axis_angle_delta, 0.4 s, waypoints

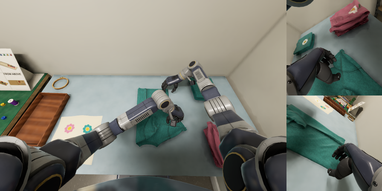R 581 -189 54, -10 6 -99, 4 100 6, 41, tips 15 19 124, 21 75 125, 4 74 125, -13 75 122, -28 77 109. L 339 -176 77, -12 7 -99, -21 97 10, 41, tips 15 -19 124, 21 -75 125, 4 -75 125, -13 -75 122, -28 -77 109. Base. Head 0 55. Camera 106 -2 679, 57 0 -82, 0 -100 0

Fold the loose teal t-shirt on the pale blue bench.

right position: 0.1 0.1 -0.5; rotation: -0.65 -0.76 0.06 0.1; gripper: 4.1; thumb: 0.0 0.0 0.0; index: 0.0 0.0 0.0; middle: 0.0 0.0 0.0; ring: 0.0 0.0 0.0; little: 0.0 0.0 -0.1
left position: 0.0 -5.1 -0.3; rotation: -0.34 -0.05 0.94 5.8; gripper: 4.1; thumb: 0.0 0.0 0.0; index: 0.0 -0.1 0.0; middle: 0.0 0.0 0.0; ring: 0.0 0.0 0.0; little: 0.0 0.0 0.0
base: 0.0 0.0 0.0
